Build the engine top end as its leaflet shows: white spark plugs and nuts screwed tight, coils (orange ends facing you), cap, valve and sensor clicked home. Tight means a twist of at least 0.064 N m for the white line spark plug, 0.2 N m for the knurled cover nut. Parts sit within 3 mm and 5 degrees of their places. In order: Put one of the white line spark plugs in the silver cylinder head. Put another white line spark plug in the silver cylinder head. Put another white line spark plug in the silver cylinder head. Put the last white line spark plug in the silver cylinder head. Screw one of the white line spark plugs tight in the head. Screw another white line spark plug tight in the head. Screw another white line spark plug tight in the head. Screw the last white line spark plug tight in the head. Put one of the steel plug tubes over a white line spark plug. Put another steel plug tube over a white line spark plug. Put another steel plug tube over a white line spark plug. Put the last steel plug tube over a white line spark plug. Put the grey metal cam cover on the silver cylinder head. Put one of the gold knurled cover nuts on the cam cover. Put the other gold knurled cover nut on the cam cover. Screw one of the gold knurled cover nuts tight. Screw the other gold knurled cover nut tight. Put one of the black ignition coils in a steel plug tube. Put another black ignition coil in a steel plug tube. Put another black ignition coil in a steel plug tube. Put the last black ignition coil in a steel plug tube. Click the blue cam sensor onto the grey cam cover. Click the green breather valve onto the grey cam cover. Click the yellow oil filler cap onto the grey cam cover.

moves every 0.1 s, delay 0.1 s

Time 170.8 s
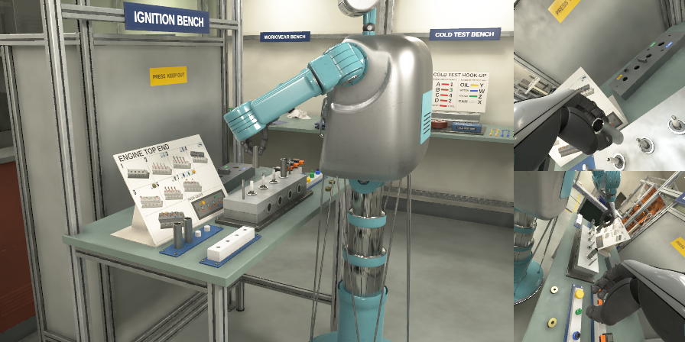C514 R583577749500600500415500447022t515528624i524565626m507566625e663544734 L501586657500600500592500461017t515471624i525439626m506440625e492548579

L533502544501506500500e513507549
L530503538501506499500e513505542
L524502531500505499500e512503533
L513501518
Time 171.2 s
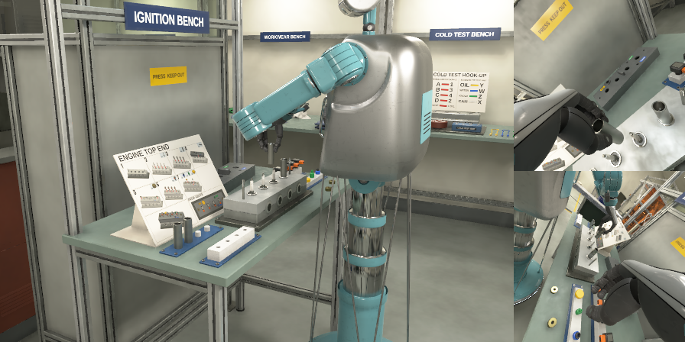C514 R583577749500600500415500447022t515528624i524565626m507566625e663544734 L515587674500600500588500453017t515471624i524439626m506440625e497552600

hold
L500500500501500500500
hold
L500501500
